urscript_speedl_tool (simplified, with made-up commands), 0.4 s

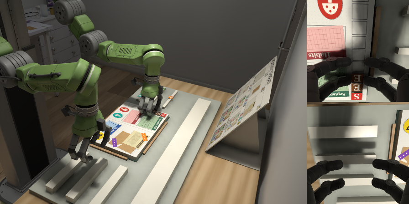R -160 553 584, 0 100 0, 43 0 90, 47, tips 18 -31 131, 18 32 131, -18 32 130, -18 -31 131. L 15 625 915, 0 100 0, 43 0 91, 21, tips 19 18 131, 18 -18 131, -18 -18 131, -18 18 131. Base. Camera 657, 2 53 85, 100 -5 0

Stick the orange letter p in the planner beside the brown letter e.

right: speedl(in_tool([0.000, 0.000, 0.000, 0.00, 0.00, 0.00]), a=5)
right: rq_move(159)
right: set_thumb([0.000, 0.000, 0.000])
right: set_index([0.000, 0.000, 0.000])
right: set_middle([0.000, 0.000, 0.000])
right: set_ring([0.000, 0.000, 0.000])
left: speedl(in_tool([0.000, 0.000, -0.001, 0.00, 0.00, 0.00]), a=5)
left: rq_move(226)
left: set_thumb([0.000, -0.001, -0.004])
left: set_index([0.000, 0.011, -0.004])
left: set_middle([0.000, 0.010, -0.004])
left: set_ring([0.000, -0.011, -0.006])
set_base([0.000, 0.000, 0.000])
